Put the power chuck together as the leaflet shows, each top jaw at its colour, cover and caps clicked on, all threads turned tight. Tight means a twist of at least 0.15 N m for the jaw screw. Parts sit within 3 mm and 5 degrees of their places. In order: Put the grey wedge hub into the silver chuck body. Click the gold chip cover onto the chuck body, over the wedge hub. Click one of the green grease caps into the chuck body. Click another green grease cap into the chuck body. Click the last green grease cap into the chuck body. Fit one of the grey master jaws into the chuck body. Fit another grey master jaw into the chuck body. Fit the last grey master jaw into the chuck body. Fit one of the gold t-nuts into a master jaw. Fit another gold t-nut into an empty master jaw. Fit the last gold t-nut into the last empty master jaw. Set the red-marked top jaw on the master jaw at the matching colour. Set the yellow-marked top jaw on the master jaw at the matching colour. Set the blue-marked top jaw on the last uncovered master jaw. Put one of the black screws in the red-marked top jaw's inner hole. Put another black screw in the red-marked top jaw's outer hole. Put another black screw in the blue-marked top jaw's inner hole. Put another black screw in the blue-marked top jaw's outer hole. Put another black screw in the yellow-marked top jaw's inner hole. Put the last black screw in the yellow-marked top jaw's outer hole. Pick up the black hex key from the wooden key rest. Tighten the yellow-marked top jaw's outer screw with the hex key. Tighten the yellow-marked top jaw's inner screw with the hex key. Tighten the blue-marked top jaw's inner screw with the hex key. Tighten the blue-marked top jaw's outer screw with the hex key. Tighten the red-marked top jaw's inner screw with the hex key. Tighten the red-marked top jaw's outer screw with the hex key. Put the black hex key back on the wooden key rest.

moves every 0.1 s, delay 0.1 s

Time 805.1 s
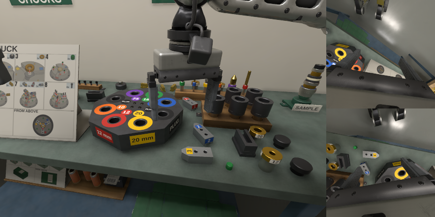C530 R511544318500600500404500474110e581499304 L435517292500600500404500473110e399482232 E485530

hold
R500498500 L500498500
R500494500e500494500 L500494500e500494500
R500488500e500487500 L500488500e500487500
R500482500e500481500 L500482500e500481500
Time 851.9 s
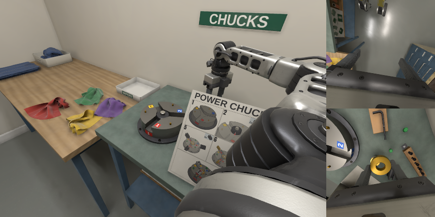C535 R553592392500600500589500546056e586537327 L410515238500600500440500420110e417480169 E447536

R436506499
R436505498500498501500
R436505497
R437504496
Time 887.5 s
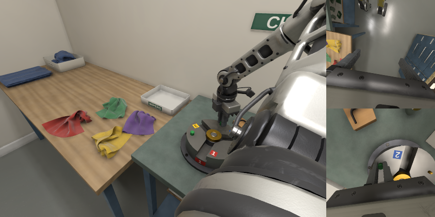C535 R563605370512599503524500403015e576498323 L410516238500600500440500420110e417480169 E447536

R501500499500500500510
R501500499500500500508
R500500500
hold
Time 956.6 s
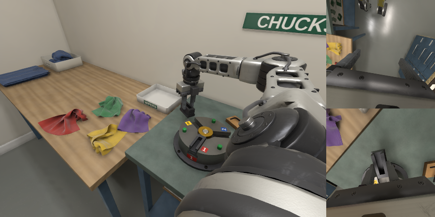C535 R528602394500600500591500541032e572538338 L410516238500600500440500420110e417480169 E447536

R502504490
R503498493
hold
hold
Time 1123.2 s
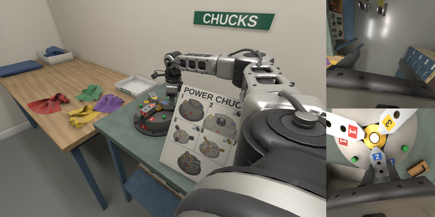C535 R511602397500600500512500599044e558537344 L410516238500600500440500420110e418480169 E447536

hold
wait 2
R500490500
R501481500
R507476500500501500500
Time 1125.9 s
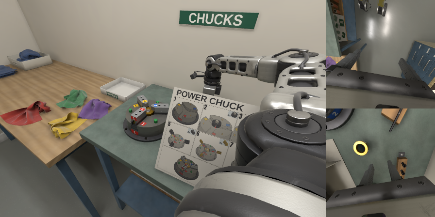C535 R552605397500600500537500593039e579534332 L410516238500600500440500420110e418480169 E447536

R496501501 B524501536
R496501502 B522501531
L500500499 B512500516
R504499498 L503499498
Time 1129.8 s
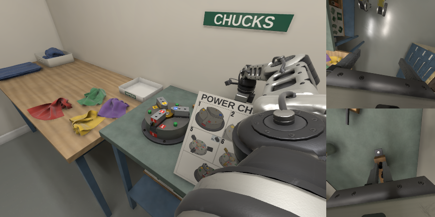C535 R593615400500600500559500581012e576536335 L410516238500600500440500420110e418480169 E447536

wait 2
R500489500
R498478499
R487468497500500501500
R473464496
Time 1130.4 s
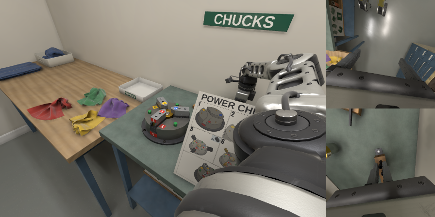C535 R593611400500600500559500581012e579535333 L410516238500600500440500420110e418480169 E447536

R457470495500499500500e515494486
R445480492500498500500e509498491
R439484491500498500500e503499497
R439483489500498500500e499500501
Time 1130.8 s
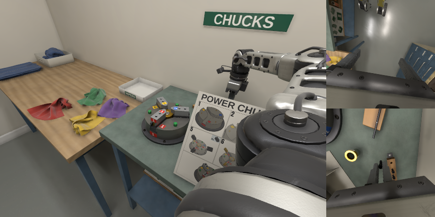C535 R576598398500600500557500582012e585532327 L410516238500600500440500420110e418480169 E447536

R440481488499498500500
R441480487499498500500
R440480487499498501500
R440482486500498501500
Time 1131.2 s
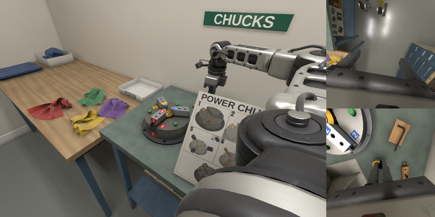C535 R550590393501600500555500583012e583532329 L410515238500600500440500420110e418480169 E447536

R440488485500498500500
R439493484500498500500
R439495482499498500500
R440496481499498500500
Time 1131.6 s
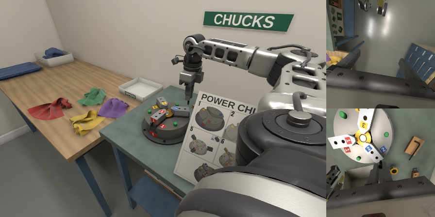C535 R524585386500600500553500585012e575533336 L410515238500600500440500420110e418480169 E447536

R444497481500498501500
R452500483500498501500
R469508489e482502509
R485514495500499500500e491500504
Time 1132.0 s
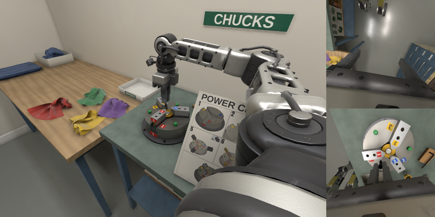C535 R499584377500600500550500587012e561536343 L410515238500600500440500420110e418480169 E447536

R496511499
hold
R501501500
hold
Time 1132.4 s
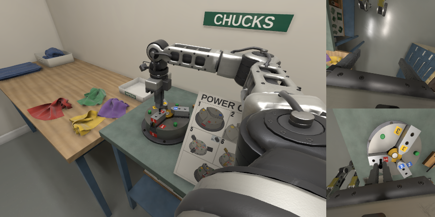C535 R497588377500600500549500587012e560536343 L410516238500600500440500420110e418480169 E447536

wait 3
R500503500
R500505501
R500506501
R499506500
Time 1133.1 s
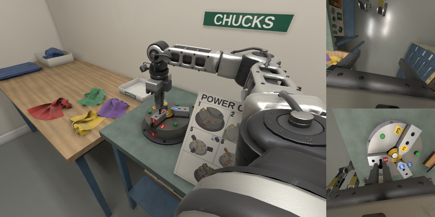C535 R497589377500600500549500587012e560536343 L410516238500600500440500420110e418480169 E447536

hold
R500501500
hold
hold
R500507500
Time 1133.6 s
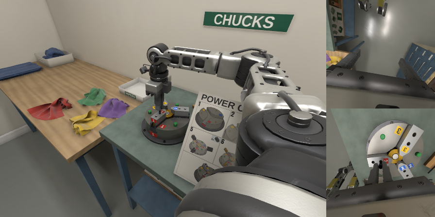C535 R497590377500600500549500587012e560537344 L410516238500600500440500420110e418480169 E447536

R500514500
R500515500
R500511501
R500506500
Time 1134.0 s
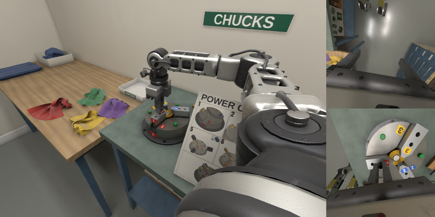C535 R497595377500600499549500587012e560537343 L410516238500600500440500420110e418480169 E447536

hold
hold
R501501501500522500500
R501501501500544500500
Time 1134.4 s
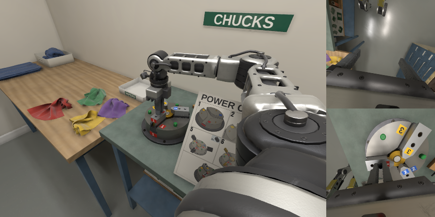C535 R497596377500600499549500587012e560538344 L410516238500600500440500420110e418480169 E447536

R501501501500554500500
R501501501500554500500
R501501500500554499500
R500501500500554499500
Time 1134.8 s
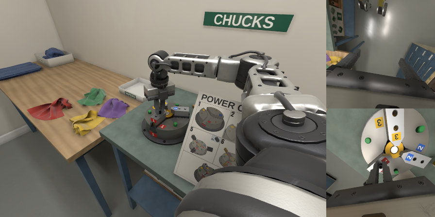C535 R497596377499600499594501534012e561538343 L410516238500600500440500420110e418480169 E447536

R500501500500554500500
R500501500500551500500
R500501500500532500500
R500501500500512500500
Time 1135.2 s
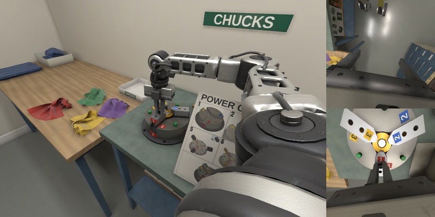C535 R497596377499600500591500457012e561538343 L410516238500600500440500420110e418480169 E447536

hold
hold
R500501500500499500510
R500501500500499500508
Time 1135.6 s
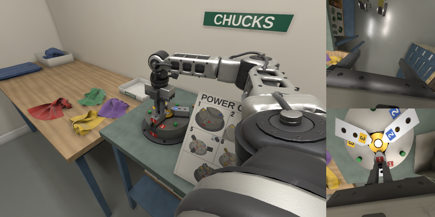C535 R497596377499600500585500448012e561538343 L410516238500600500440500420110e418480169 E447536

hold
R500500500500500500500
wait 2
R500489500
R502479501500499500503
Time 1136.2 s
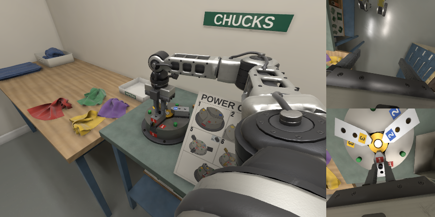C535 R497597377500600500585500448020e561538343 L410516238500600500440500420110e418480169 E447536

R514481505500494500500
R530491509500489500503
R547499513500484500500
R557503515500480500503
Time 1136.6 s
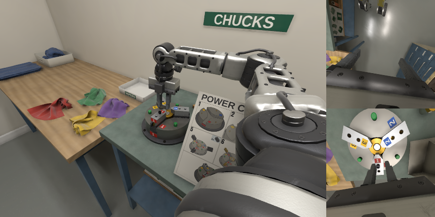C535 R504590379500600500589500455026e565536342 L410516238500600500440500420110e418480169 E447536

R562505515500478500500
R563506514500478500503
R562509513500478500500e525494481
R562511512500479500503e522497482
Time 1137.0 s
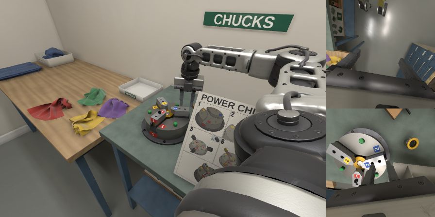C535 R529592386499600500599500484032e578532333 L410516238500600500440500420110e418480169 E447536

R562514511500479500500e517497484
R561516510500479499500e513496487
R561518509501479499500e510497490
R561517508501479500500e508499492
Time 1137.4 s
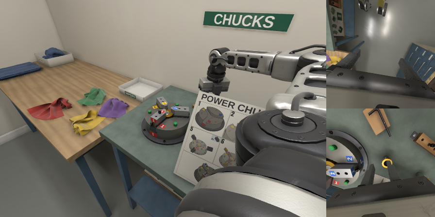C535 R555597390500600499599500515035e586531327 L410515238500600500440500420110e418480169 E447536

R562517507500479500500
R560517506500479500503
R557516505500480499500
R551514504501482499500
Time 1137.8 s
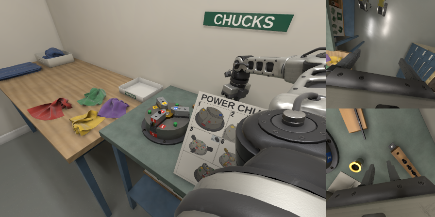C535 R582605394499600499590501544038e588531325 L410516238500600500440500420110e418480169 E447536

R539510502501487500500
R526506502500491500500
R512503501
hold
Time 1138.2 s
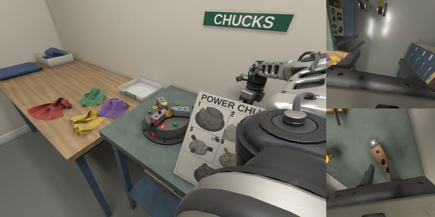C535 R599610395499600500579501561038e585533328 L410516238500600500440500420110e417480169 E447536

hold
hold
hold
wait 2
R501506501500500500487
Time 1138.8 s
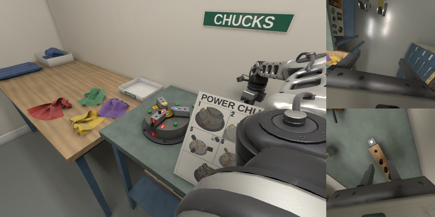C535 R600610395500600500579500562038e584533328 L410516238500600500440500420110e418480169 E447536

R501512501
R500514501
R500511500
R500506500
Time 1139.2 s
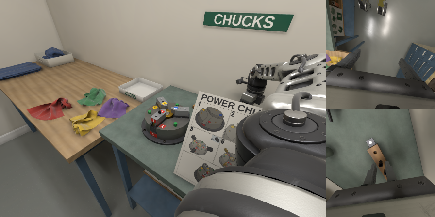C535 R600614395500600500579500562025e582534330 L410516238500600500440500420110e418480169 E447536

R500502500
hold
R500500500500500500475
hold
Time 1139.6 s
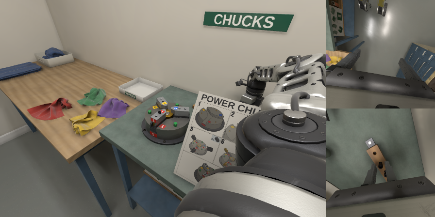C535 R600615395500600500579500562025e582535331 L410516238500600500440500420110e418480169 E447536

hold
hold
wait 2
R500490500
R498478500
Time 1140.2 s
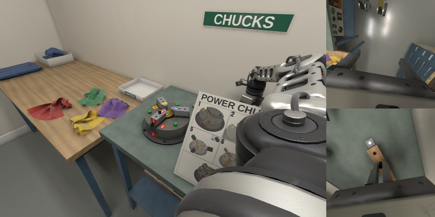C535 R600615395500600500579500562012e582535331 L410516238500600500440500420110e418480169 E447536

R487468498500503500500
R472464497500507500500e517491482
R456471496500511500500
R444481494500514500500
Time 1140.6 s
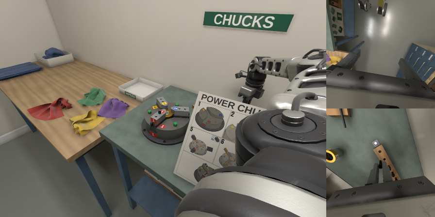C535 R594603395500600500581500558012e587531325 L410516238500600500440500420110e418480169 E447536

R438486492499515500500
R438485491500515501500
R438484490500515501500
R439482489500515501500
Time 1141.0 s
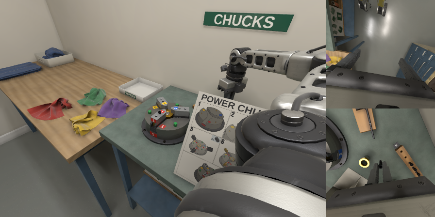C535 R569596391500600500592500540012e589529323 L410516238500600500440500420110e418480169 E447536

R440481489499515500500
R440481488499515500500
R439484487500516500500
R439487486500516501500
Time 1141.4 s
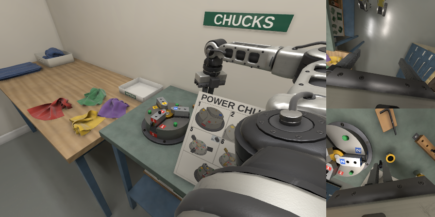C535 R543588386500600500598500519012e585530328 L410516238500600500440500420110e418480169 E447536

R439491485500516501500
R439493484499516501500
R439495482499516500500
R440496481500516500500
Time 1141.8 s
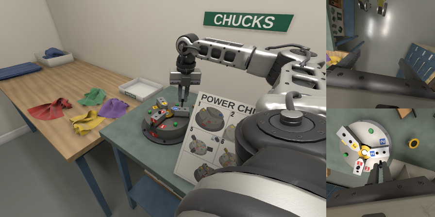C535 R517583380500600500600500496012e574533336 L410516238500600500440500420110e418480169 E447536

R448500483500514500500e468506517
R460505486500512501500e473503513
R478512492500507501500
R493517497
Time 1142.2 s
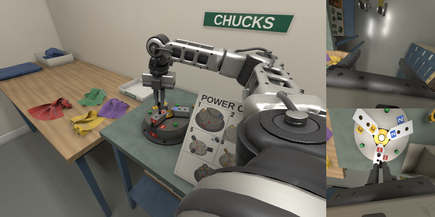C535 R495583373500600500597500475012e561536343 L410516238500600500440500420110e418480169 E447536

R500512500
hold
R500500500
hold
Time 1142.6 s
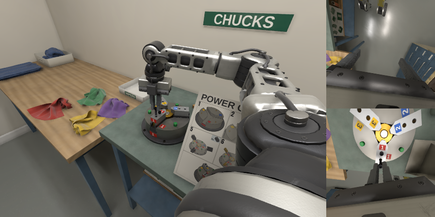C535 R493588372499600500596501474012e560537344 L410516238500600500440500420110e418480169 E447536

hold
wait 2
R500502501
R501505501500500499500
R501507501
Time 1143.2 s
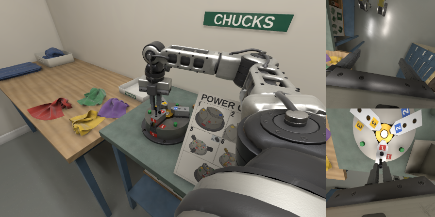C535 R494589372500600500596500474012e560537344 L410516238500600500440500420110e418480169 E447536

R500506500
hold
R500501500
hold
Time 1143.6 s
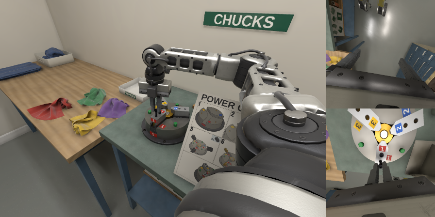C535 R494590372500600500596500474012e560538344 L410516238500600500440500420110e418480169 E447536

hold
R500507500
R500513500
R500515500
R499511500
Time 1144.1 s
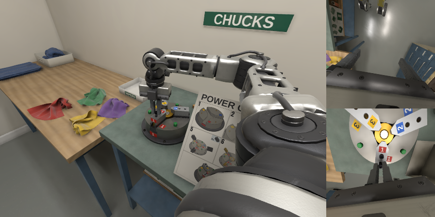C535 R494594372500600500596500474012e560538344 L410516238500600500440500420110e418480169 E447536

R500506499
hold
hold
R500501500500520500500
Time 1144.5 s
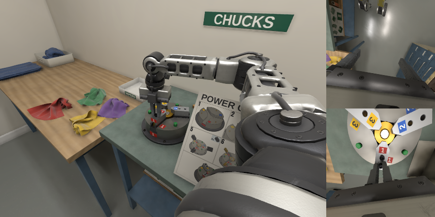C535 R493596372500600500596500474012e560539344 L410516238500600500440500420110e418480169 E447536

R500501500500540500500
R500501500500548500500
R500501501500549500500
R500501501500549500500
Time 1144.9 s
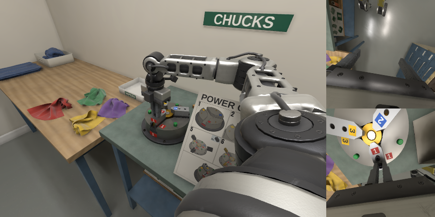C535 R493596372500600500568500427012e560539344 L410516238500600500440500420110e418480169 E447536

R500501500500546500500
R500501501500529500500
R500500501500511500500
hold
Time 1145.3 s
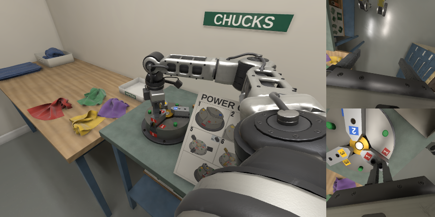C535 R493596372500600499522499402012e559539344 L410516238500600500440500420110e418480169 E447536

hold
R500501501501500500510
R500501501501500500505
hold
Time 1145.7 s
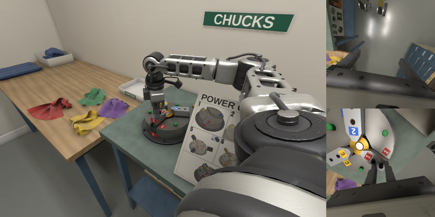C535 R494596372500600500521500402020e559539344 L410516238500600500440500420110e418480169 E447536

hold
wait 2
R500488500
R503478500500498501504
R516482504500491500500
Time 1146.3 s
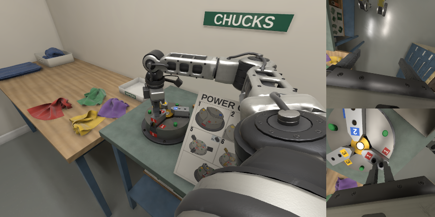C535 R494592372500600500522500403018e560538343 L410516238500600500440500420110e418480169 E447536

R533492508499483500509
R549500512499475500500
R560503514500469500506
R565505514500467500500
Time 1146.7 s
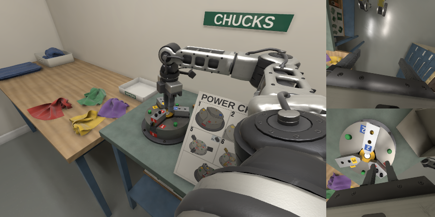C535 R513590377500600500554500416033e573534337 L410516238500600500440500420110e418480169 E447536

R565507513500467500504
R564511511500467500500e529491476
R562516510500467500500
R556523508501470500500
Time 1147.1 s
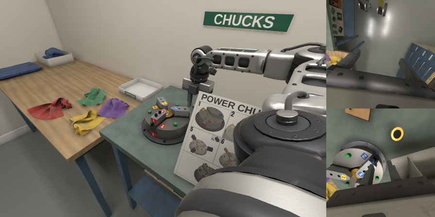C535 R540595382499600499587500450037e585530327 L410516238500600500440500420110e418480169 E447536

R550527506501475499500
R537522504500481499500
R523514503500487500500
R511507501
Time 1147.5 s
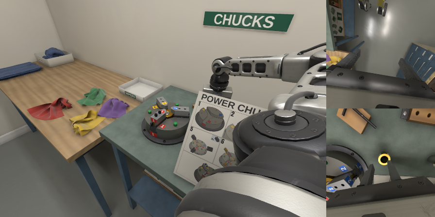C535 R556603384500600500597500476037e588528323 L410515238500600500440500420110e418480169 E447536

hold
hold
hold
B502500497
B508500489
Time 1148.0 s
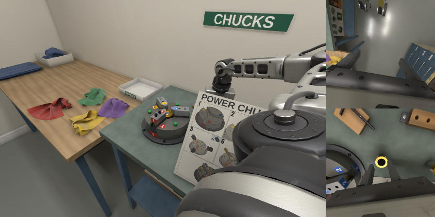C535 R558604384500600500598500478037e589528323 L410516238500600500440500420110e418480169 E447536

R500501501500499500500 B512500484
B510500488
B507500500
B509500512
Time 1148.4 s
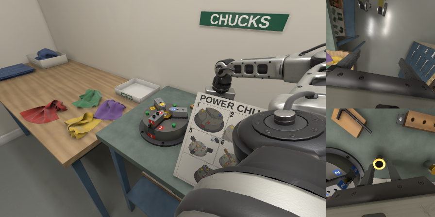C535 R558605384500600500598500479037e589528323 L410516238500600500440500420110e418480169 E447536

R500499499 B512500517
B508500511
hold
hold
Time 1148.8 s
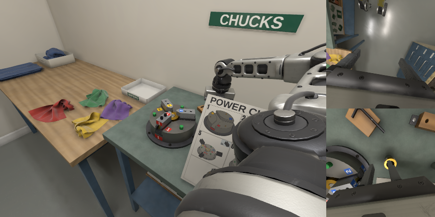C535 R558605384500600500598500479037e590528322 L410516238500600500440500420110e418480169 E447536

hold
hold
hold
hold
